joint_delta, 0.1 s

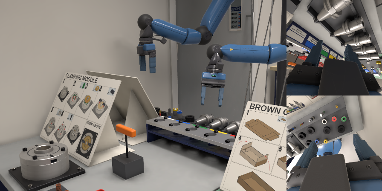R joints 3 28 83 0 -111 -3, 591 -246 240, 0 0 -100, 0 -100 0, 94. L joints -31 2 93 -28 -87 -93, 474 97 123, 35 33 -87, -81 58 -10, 59. Torso joints 784. Base. Camera 1239 1097 427, -41 -89 -21, -90 43 -5

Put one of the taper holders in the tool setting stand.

L418500446450541360500
